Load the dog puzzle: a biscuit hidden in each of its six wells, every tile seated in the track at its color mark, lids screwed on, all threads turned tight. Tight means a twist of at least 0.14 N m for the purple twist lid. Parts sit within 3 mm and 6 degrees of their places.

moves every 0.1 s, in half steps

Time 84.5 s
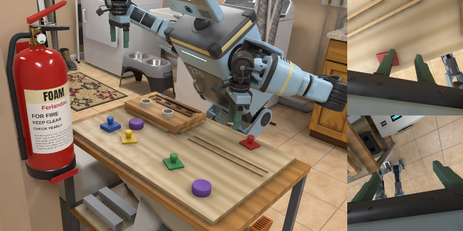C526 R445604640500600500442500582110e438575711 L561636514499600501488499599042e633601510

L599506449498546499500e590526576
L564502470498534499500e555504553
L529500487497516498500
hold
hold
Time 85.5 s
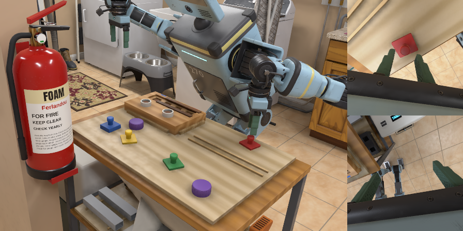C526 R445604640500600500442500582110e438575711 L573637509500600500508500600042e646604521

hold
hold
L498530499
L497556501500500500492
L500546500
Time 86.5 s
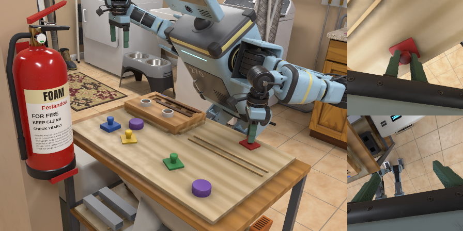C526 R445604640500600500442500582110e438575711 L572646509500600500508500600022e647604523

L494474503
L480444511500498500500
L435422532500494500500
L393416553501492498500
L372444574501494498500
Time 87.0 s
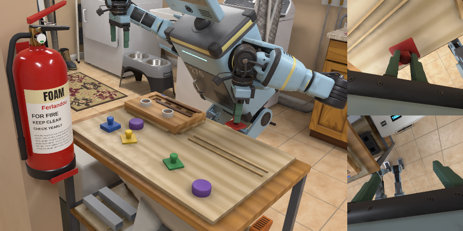C526 R445604640500600500442500582110e438575711 L556629517500600500503500600022e633599510

L365478586500494500500e335450418
L367496594502494501500e326448441
L370498600502492501500e318448464
L372500609502492501500e308452488
L376502618501494503500e308460511
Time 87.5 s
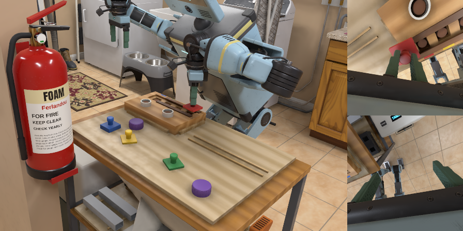C526 R445604640500600500442500582110e438575711 L521628544501600500497500600022e585585495

L382502624501494503500e315462536
L386510633502492501500e317470560
L388518641502492501500e326478581
L408524627501492503500
L437524593501492503500
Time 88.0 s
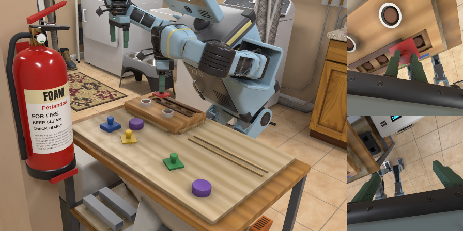C526 R445604640500600500442500582110e437575711 L493631578501600499490501600022e538578511

L464518553
L486510520
hold
hold
hold
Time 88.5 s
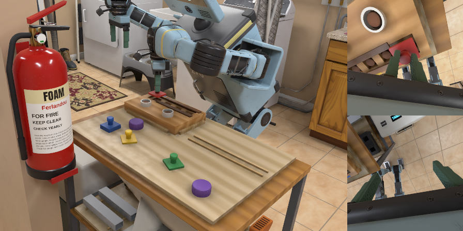C526 R445604640500600500442500582110e437575711 L490633582500600500489500599022e531579516

hold
hold
hold
hold
hold
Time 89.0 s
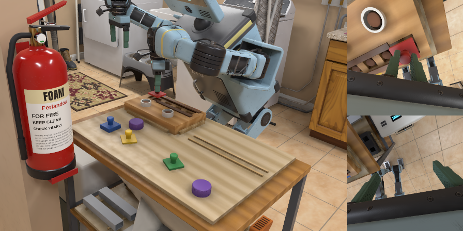C526 R445604640500600500442500582110e437575711 L490633582500600500489500599022e531579516

hold
hold
hold
L497508501
L497516501
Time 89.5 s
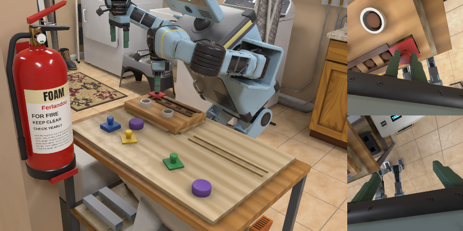C526 R445604640500600500442500582110e437575711 L490634582500600500489500599022e531579516

L498518499
L500518500
L500518500
L500516500
L500508500
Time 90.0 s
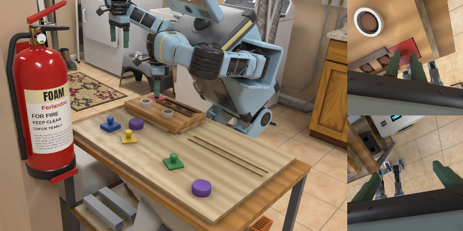C526 R445604640500600500442500582110e437575711 L490639582500600500489500599022e530582516

hold
hold
hold
hold
hold
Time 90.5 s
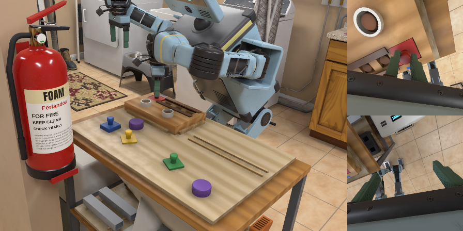C526 R445604640500600500442500582110e437575711 L490639582500600500489500599022e530582516

L516502484
L536502466e540498468
L553500448e561496455
L562500437
L566500434
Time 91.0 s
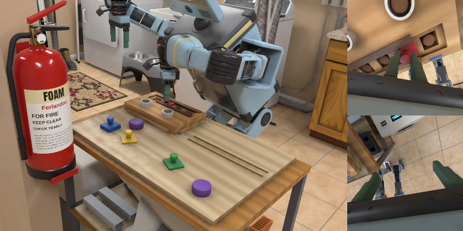C526 R445604640500600500442500582110e438575711 L502639570500600500489500599022e542582507

L568500435
L568500435
L565502436e599510465
L555502444e588508475
L543502458e569508485
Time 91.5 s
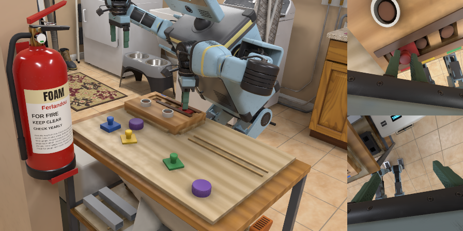C526 R445604640500600500442500582110e438575711 L519639554500600500489500599022e568585497

L522502478
L507502492500500500514
hold
hold
hold
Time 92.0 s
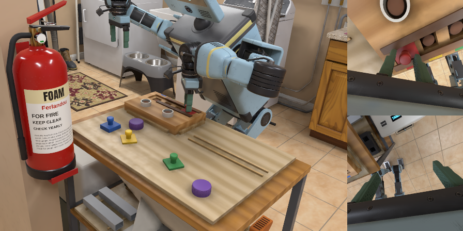C526 R445604640500600500442500582110e437575711 L521639552500600500489500599036e573586496

L500494500
L498472499
L491452492
L457456466500500500503
L420474435500500500505
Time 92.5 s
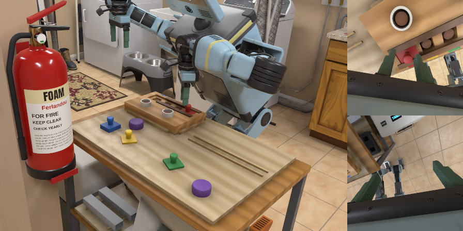C526 R446604640500600500442500582110e438575711 L514631547500600500489500599041e573583496

L389490408e461502507
L370500392e447500511
L370510390
L377522397
L388528405497500501503
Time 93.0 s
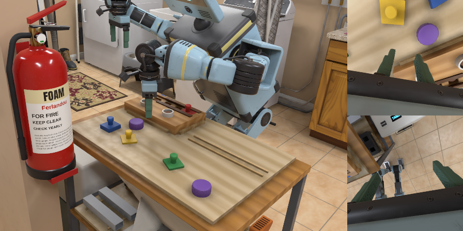C526 R445604640500600500442500582110e437575711 L482633520501600501489499599044e558586499

L405528421e432510525
L431524444
L462514469
L488506489
hold
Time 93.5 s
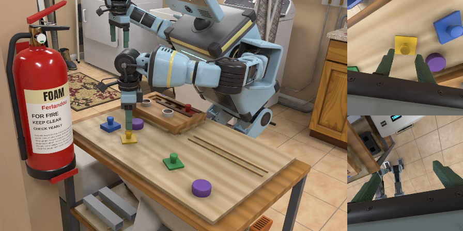C526 R445604640500600500442500582110e438575711 L470637509501600500489500599044e547588504

hold
hold
hold
hold
hold
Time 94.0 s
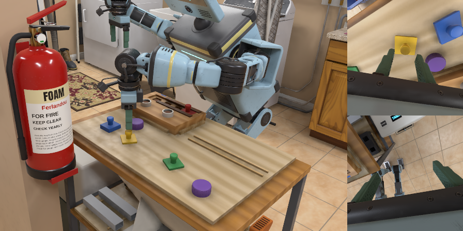C526 R445604640500600500442500582110e438575711 L470637509500600500489500599044e547588504

hold
hold
hold
L498532499
L497558501500500500490
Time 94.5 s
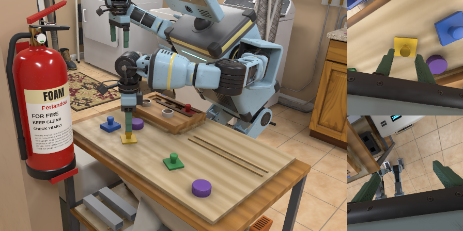C526 R445604640500600500442500582110e438575711 L470641510500600500489500599044e547589503

L498550499
L498524499500500500470
L500508500
hold
hold
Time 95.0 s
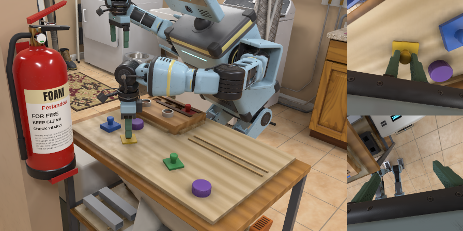C526 R445604640500600500442500582110e438575711 L470646509500600500489500599022e547593503

L502498501
L503474506500498500500
L506442522500492500500e503468502
L518414568500482500500e507452504
L534408617500472500500e508446507
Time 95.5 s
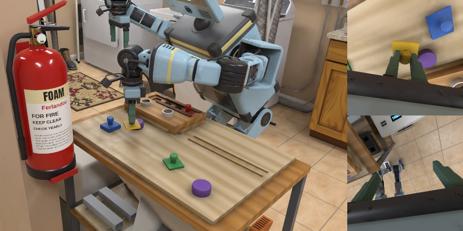C526 R445603640500600500442500582110e437575711 L472632520500600499480500598022e547587503

L545432658500468500500e497450512
L553472683501468498500e479466520
L555492696503468499500e462472529
L556504690503466499500e444472544
L550520665503466499500e439478550
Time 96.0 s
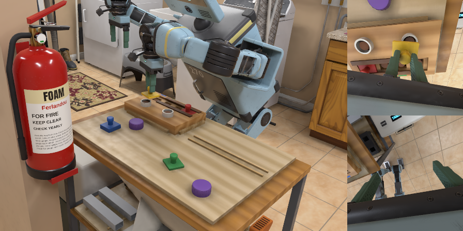C526 R445604640500600500442500582110e437575711 L484626563500600499454501589022e540576510

L541532632503470499500e443490546
L525534581503480499500e461500531
L509526536503490499500
L501516510
L501506503500498500500
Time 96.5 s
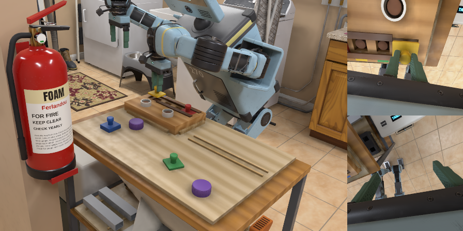C526 R445604640500600500442500582110e437575711 L490633582500600500440500580022e532576517

hold
hold
hold
hold
hold
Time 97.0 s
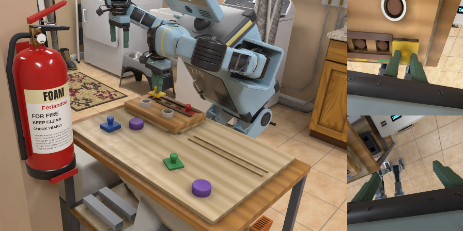C526 R445604640500600500442500582110e438575711 L490633582500600500440500580022e532575517

hold
hold
hold
hold
L500508500
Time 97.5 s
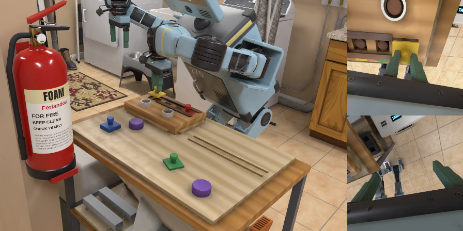C526 R445604640500600500442500582110e438575711 L490633582500600500440500580022e532575517

L499516497
L499520497
L500518500
L500518500
L500516500
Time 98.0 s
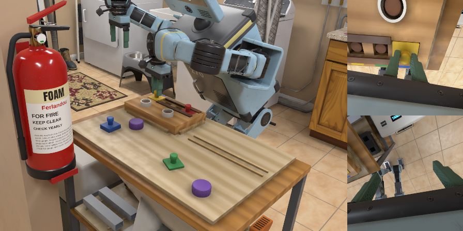C526 R445604640500600500442500582110e438575711 L490638582500600500440500580022e531578517

hold
L500502500
hold
hold
hold
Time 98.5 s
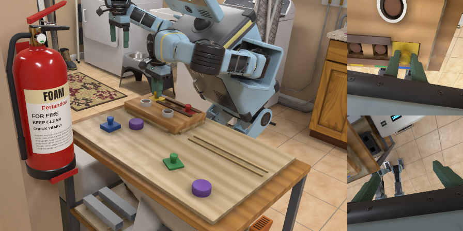C526 R445604640500600500442500582110e438575711 L490639582500600500440500580022e531579517

hold
hold
L512502486
L529502470
L546502453
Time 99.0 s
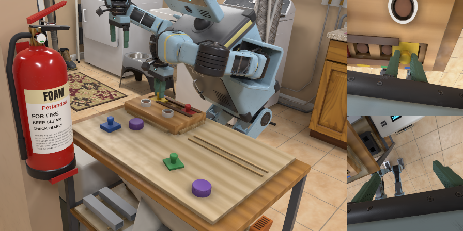C526 R445604640500600500442500582110e438575711 L494639578500600500440500580022e534579514

L555502444e567500453
L560502440
L560502440
L551502451
L538500462
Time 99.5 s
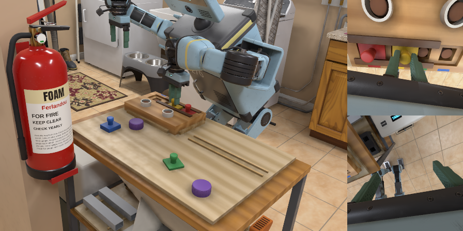C526 R445604640500600500442500582110e438575711 L508639565499600500440500580022e553580502

L521500480
L506502494501500498514
L500502500
L500500500500500500500
hold
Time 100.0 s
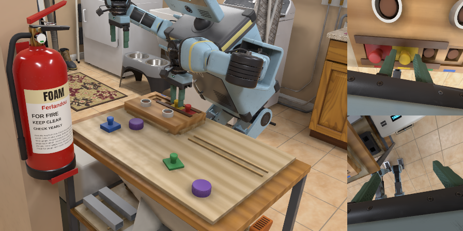C526 R445604640500600500442500582110e438575711 L510639562500600500440500580036e557581501

L500494500
L500474500
L499452495
L498456464
L497476422500500500503e562504481
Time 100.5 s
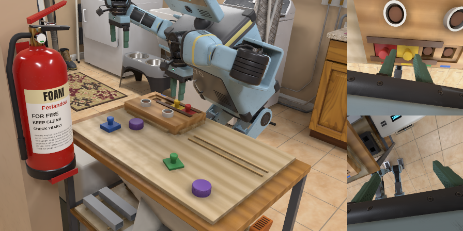C526 R445604640500600500442500582110e438575711 L510631557500600500440500580036e560579500

L494496363e592524473
L492508315e603538474
L491518292e594542481
L492522287500500500504e566536490
L492522294e535524495
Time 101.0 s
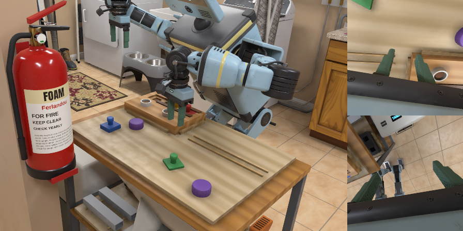C526 R445604640500600500442500582110e438575711 L508633512500600501440499580043e584587495

L492520306e508516498
L495514342e489510498
L495512386496500500500e479506500
L495504437
L497502477
